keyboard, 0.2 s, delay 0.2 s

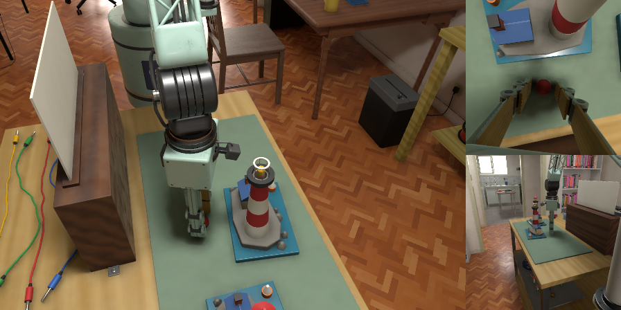R -75 655 480, 0 100 0, -11 0 -99, 55. Camera 696, 0 69 72, 100 0 0

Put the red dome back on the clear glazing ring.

-
